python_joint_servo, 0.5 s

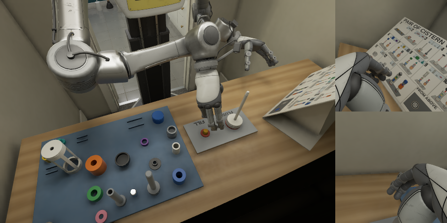R joints 65 24 -83 114 24 -101 141, 585 55 154, 20 30 -93, 83 -56 0, 64, tips 12 10 134, 26 91 135, 7 91 135, -11 44 71. L joints -32 18 -20 132 -54 -60 141, 400 361 133, 89 -6 -46, -7 -100 0, 104, tips 9 10 133, 25 -112 135, 6 -113 135, -11 -113 131. Torso joints 785. Base. Camera 845 -191 600, -59 18 -79, 33 94 -3
right.servo_j([1.127, 0.424, -1.456, 1.988, 0.427, -1.759, 2.469])
right.gripper.move(0.064)
right.move_thumb(0.012, 0.010, 0.134)
right.move_index(0.026, 0.091, 0.135)
right.move_middle(0.007, 0.091, 0.135)
right.move_ring(-0.011, 0.044, 0.071)
left.servo_j([-0.559, 0.313, -0.348, 2.308, -0.947, -1.047, 2.469])
left.gripper.move(0.104)
left.move_thumb(0.009, 0.010, 0.133)
left.move_index(0.025, -0.112, 0.135)
left.move_middle(0.006, -0.113, 0.135)
left.move_ring(-0.011, -0.113, 0.131)
torso.move(0.785)
base.move(0.000, 0.000, 0.000)

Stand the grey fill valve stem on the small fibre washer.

right.servo_j([1.116, 0.802, -1.364, 2.137, 0.477, -1.508, 2.269])
right.gripper.move(0.065)
left.servo_j([-0.558, 0.313, -0.348, 2.309, -0.946, -1.049, 2.468])
left.move_middle(0.007, -0.113, 0.135)
